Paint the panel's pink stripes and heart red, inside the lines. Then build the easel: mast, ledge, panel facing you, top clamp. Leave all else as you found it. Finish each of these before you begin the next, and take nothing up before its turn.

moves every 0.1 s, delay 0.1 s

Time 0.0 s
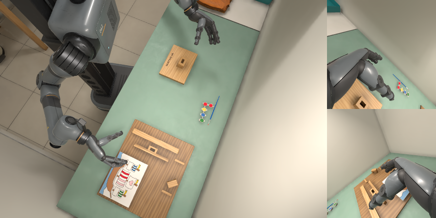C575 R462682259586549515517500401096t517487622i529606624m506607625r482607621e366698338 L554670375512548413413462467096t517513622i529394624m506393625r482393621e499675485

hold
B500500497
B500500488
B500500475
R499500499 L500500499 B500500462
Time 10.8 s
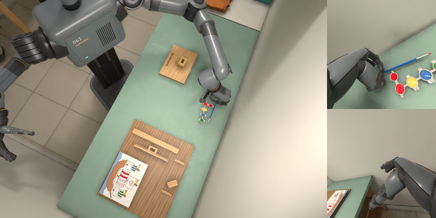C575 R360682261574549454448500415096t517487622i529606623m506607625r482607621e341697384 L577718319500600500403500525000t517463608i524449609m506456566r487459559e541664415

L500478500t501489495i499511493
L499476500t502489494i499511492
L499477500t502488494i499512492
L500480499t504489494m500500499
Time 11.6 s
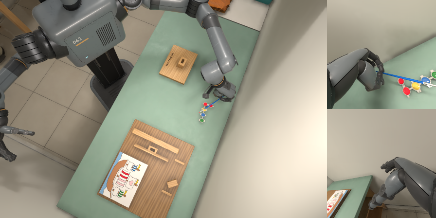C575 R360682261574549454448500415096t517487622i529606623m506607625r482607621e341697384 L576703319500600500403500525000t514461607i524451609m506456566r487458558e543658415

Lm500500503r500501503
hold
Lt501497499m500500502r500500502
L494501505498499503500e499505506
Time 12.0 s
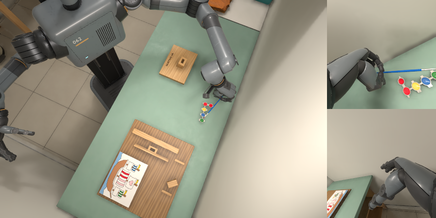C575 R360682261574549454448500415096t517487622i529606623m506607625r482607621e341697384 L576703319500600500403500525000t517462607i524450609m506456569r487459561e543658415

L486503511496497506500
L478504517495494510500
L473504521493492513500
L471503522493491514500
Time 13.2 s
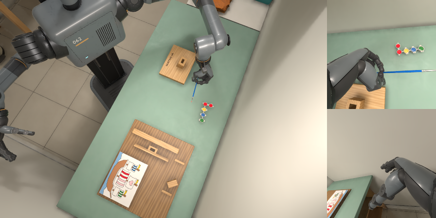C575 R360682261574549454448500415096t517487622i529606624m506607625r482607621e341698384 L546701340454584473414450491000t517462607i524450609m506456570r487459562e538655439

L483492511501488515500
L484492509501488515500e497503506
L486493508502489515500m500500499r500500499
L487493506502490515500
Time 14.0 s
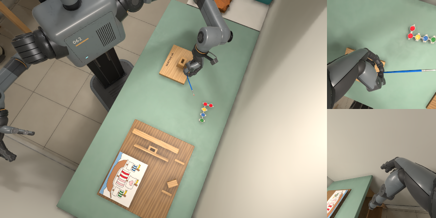C575 R360682261574549454448500415096t517487622i529606623m506607625r482607621e341698384 L532694346434561456451421463000t517462607i524450609m506456569r487459561e536656445

L490493500504489514500
L490493500504490514500
L490493499504490515500
L490494498505489515500
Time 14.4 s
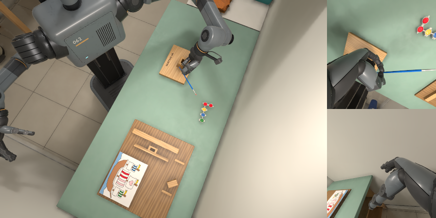C575 R360682261574549454448500415096t517487622i529606623m506607625r482607621e341698384 L528691345430549448476415452000t517462607i524450609m506456569r487459561e536658444

L491494498505489514500
L492494497505489514500
L493494496506490514500
L494494494506490514500
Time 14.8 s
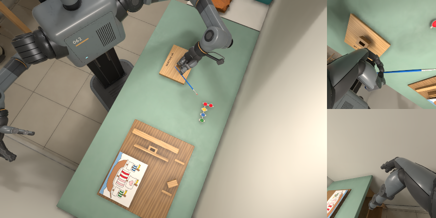C575 R360682261574549454448500415096t517487622i529606624m506607625r482607621e341698384 L524688344430538439504417444000t517462607i524450609m506456569r487459561e535661443

L495494493506489514500
L496494492507489514500
L497494492507490514500
L498495491507490513500
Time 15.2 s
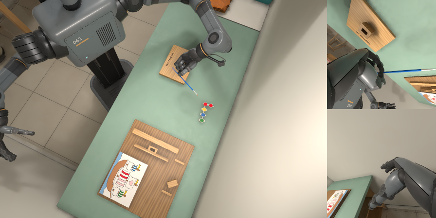C575 R360682261574549454448500415096t517487622i529606624m506607625r482607621e341698384 L522685340434530432530427439000t517462607i524450609m506456569r487459561e536664441

L499495490507490513500
L500495488508489513500
L501495488508489513500
L502495487508490513500
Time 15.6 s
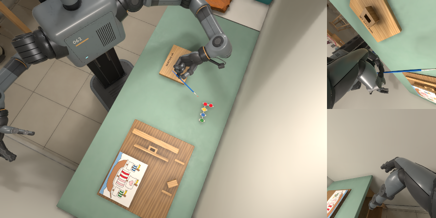C575 R360682261574549454448500415096t517487622i529606624m506607625r482607621e341698384 L522682335440526425553442438000t517462607i524450609m506456569r487459561e536667437

L504495486508490513500
L505496486509490512500
L506496485509489512500
L507496484509489512500
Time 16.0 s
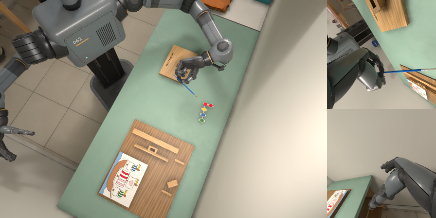C575 R360682261574549454448500415096t517487622i529606624m506607625r482607621e341698384 L524680329447526419572462441000t517462607i524450609m506456569r487459561e537670433

L509496483509490512500
L510497483510490512500
L511497483510489512500
L512496482509489512500
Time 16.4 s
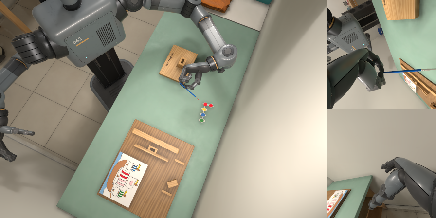C575 R360682261574549454448500415096t517487622i529606623m506607625r482607621e341698384 L528679321455529415585485450000t517462607i524450609m506456569r487459561e538671427

L514497482509489511500
L514499482509490511500
L513503483508491510500
L509510489505493506500
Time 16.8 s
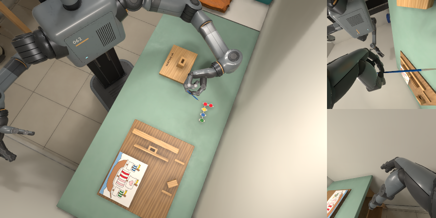C575 R360682261574549454448500415096t517487622i529606623m506607625r482607621e341698384 L535678313463534413593507463000t517462607i524450609m506456569r487459561e538672421

L503516496502497502500
L501512500
L500505501
L499501500500500500500
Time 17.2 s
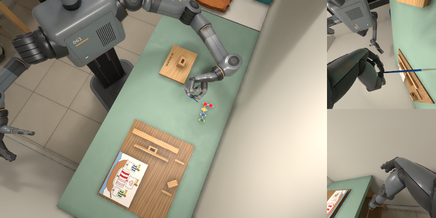C575 R360682261574549454448500415096t517487622i529606624m506607625r482607621e341698384 L536683312465535413594511467000t517462607i524450609m506456569r487459561e538674419

hold
L500500500
hold
L501501500500500499500
L502502500501502496500
L504505500501503493500
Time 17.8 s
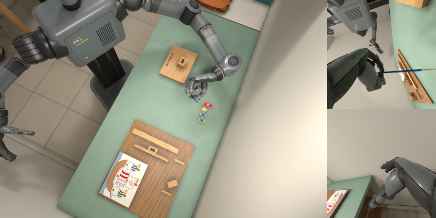C575 R360682261574549454448500415096t517487622i529606624m506607625r482607621e341698384 L537684312465536413594510467000t517462607i524450609m506456569r487459561e538675419

L506507499501505490500
L507508499502505490500
L504507499
L502507500
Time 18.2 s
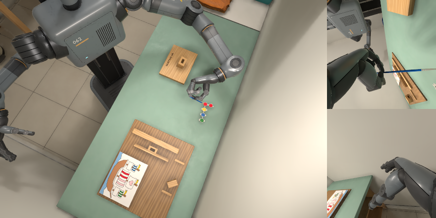C575 R360682261574549454448500415096t517487622i529606624m506607625r482607621e341698384 L539687311465542416592499461000t517462607i524450609m506456569r487459561e539671416

L504510501
L507512501
L507512501
L506509501
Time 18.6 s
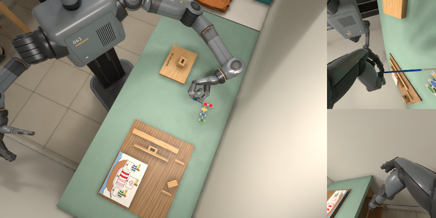C575 R360682261574549454448500415096t517487622i529606624m506607625r482607621e341698384 L541692312465542416592499461000t517462607i524450609m506456569r487459561e539672415

L503504501
L500499500
L496494499
L494487499
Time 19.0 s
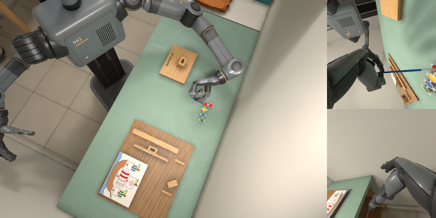C575 R360682261574549454448500415096t517487622i529606624m506607625r482607621e341698384 L542693312465542416592499461000t517462607i524450609m506456569r487459561e539673414

L492479500
L488475496499500501500
L480478485497500504500
L473484475496500507500
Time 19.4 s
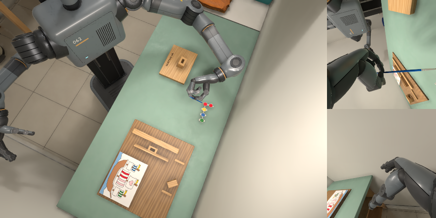C575 R360682261574549454448500415096t517487622i529606623m506607625r482607621e341698384 L537684310465541416592500461000t517462607i524450609m506456569r487459561e539671416

L467490468496499508500
L462494464495499508500
L462496463495499508500
L462497463496499507500
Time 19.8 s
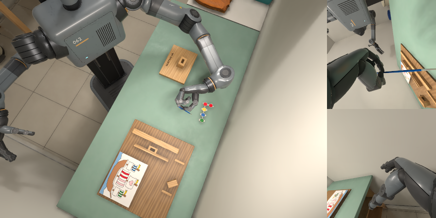C575 R360682261574549454448500415096t517487622i529606624m506607625r482607621e341698384 L522679296461531413592508461000t517462607i524450609m506456569r487459561e537676408

L463496462496500506500
L466496464497500504500
L471497468498500502500
L477498473498500501500
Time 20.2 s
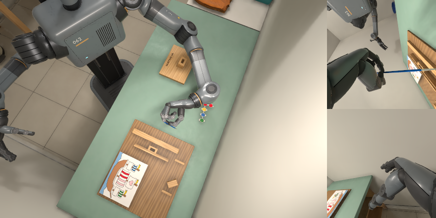C575 R360682261574549454447500415096t517487622i529606623m506607625r482607621e341698384 L507678279459524412591513461000t517462607i524450609m506456569r487459561e533680395

L481499477498500500500
L482498475499501498500
L477499469499502496500
L471499462498502495500
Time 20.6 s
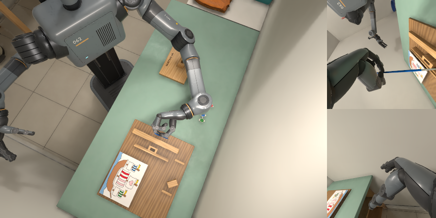C575 R360682261574549454448500415096t517487622i529606624m506607625r482607621e341698384 L498677268458523412591511459000t517462607i524450609m506456569r487459561e529679384

L467500460498502493500
L469500463497502493500
L472501470497502493500
L476502477497502493500
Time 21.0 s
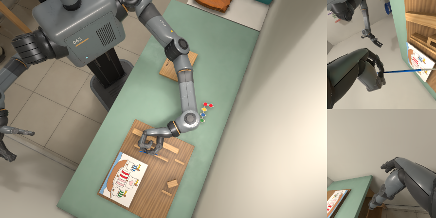C575 R360682261574549454447500415096t517487622i529606623m506607625r482607621e341698384 L485677251456523413589501455000t517462607i524450609m506456569r487459561e521674367

L477502481496501494500
L474504482495500494500
L465507481493500492500
L456509481491500491500
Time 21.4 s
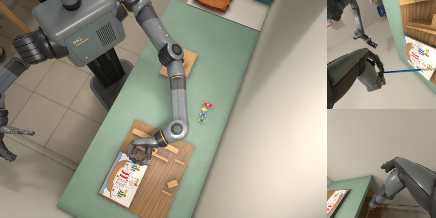C575 R360682261574549454447500415096t517487622i529606624m506607625r482607621e341698384 L474678242457522412588489454000t517462607i524450609m506456569r487459561e514670358

L451509482490499490500
L450510484489498490500
L450512487489498490500
L453515491489498490500
